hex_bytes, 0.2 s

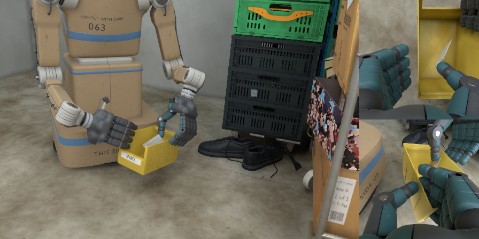R -187 594 1273, 76 49 43, 58 -22 -78, 0, tips 0 -14 179, 43 9 183, 14 9 183, -14 9 183, -43 8 183. L -2 594 1279, -30 89 -34, -82 -6 57, 60, tips 0 54 179, 43 -32 183, 14 -32 183, -14 -32 183, -43 -32 183. Camera 828, 2 37 93, 100 -5 0

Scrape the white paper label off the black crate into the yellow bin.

800800800800800800FFF8008008008008008008008008008008008008008008007A1803918800800800A968007B8804800800800800800800800800800800800800
